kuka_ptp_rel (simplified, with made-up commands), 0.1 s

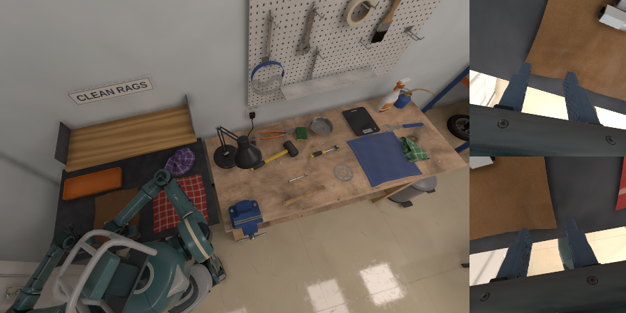R joints 88 1 -96 107 -94 84 -55, 298 81 46, 0 1 -100, -33 -95 -1, 40. L joints 63 65 -69 121 79 -93 40, 377 277 40, -1 1 -100, -22 -97 -1, 40. Torso joints 423. Base. Camera -163 -302 1218, 41 -23 -88, -55 -83 -4

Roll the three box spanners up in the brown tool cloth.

R: PTP_REL {A1 -0.38, A2 -0.52, A3 -0.38, A4 -0.75, A5 -0.37, A6 -0.30, A7 -0.16}
L: PTP_REL {A1 0.02, A2 0.45, A3 -0.69, A4 0.19, A5 -0.39, A6 0.85, A7 -1.74}
